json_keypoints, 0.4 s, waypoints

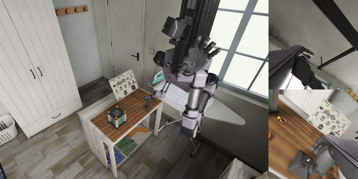R -28 -403 102, 0 0 -100, 18 -98 0, 45, tips 15 17 124, 23 77 126, 5 77 125, -11 40 66, -27 38 59. L 512 331 1127, 86 44 25, 36 -18 -92, 96, tips 15 12 123, 26 -105 124, 5 -106 125, -16 -106 122, -40 -102 103. Base. Camera 897 563 1322, -47 -64 -61, -80 60 0
{"right": {"points": [-27.7, -402.7, 222.4, -33.4, -370.7, 102.3, -21.8, -435.0, 102.4], "thumb": [14.7, 16.5, 124.2], "index": [23.2, 76.9, 125.5], "middle": [5.0, 76.9, 125.2], "ring": [-11.3, 40.0, 66.1], "little": [-27.0, 37.6, 59.3]}, "left": {"points": [408.7, 277.8, 1096.3, 532.9, 320.4, 1073.5, 491.0, 341.3, 1179.6], "thumb": [15.0, 12.0, 123.1], "index": [25.9, -105.4, 124.4], "middle": [5.0, -106.2, 125.3], "ring": [-16.1, -106.3, 121.7], "little": [-39.7, -102.0, 103.2]}, "base": [0.0, 0.0, 0.000]}

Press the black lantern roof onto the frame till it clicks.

{"right": {"points": [-27.1, -403.3, 186.7, -32.9, -371.1, 66.7, -21.3, -435.7, 66.7], "thumb": [13.9, 16.6, 124.3], "index": [23.4, 77.5, 125.7], "middle": [5.0, 77.3, 125.7], "ring": [-11.4, 39.9, 66.2], "little": [-27.2, 37.9, 59.0]}, "left": {"points": [408.8, 277.8, 1096.5, 533.0, 320.5, 1073.7, 491.1, 341.4, 1179.8]}}
